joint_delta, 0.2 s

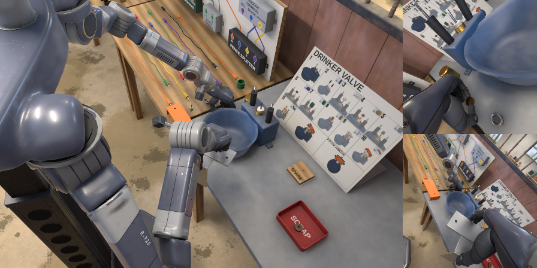R joints 57 51 -95 127 43 -74 20, 364 -65 233, 0 0 -100, 71 71 0, 83, tips 15 -2 125, 24 96 126, 6 96 125, -10 43 56, -22 42 51. L joints 62 57 -118 68 55 -19 13, 518 280 -4, 0 0 -100, -95 31 0, 8, tips 18 -30 107, 18 -61 108, 6 -43 74, -10 -40 66, -21 -39 60. Torso joints 720. Base. Camera 215 -581 978, 15 61 -78, 97 -25 -1

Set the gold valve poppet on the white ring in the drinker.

R500500501501501499500485t502539498i499479501m499482498r500500500l501499500 L500500500499500500500497t500497497i500504497m500500498r500500497l500500498 B500500500
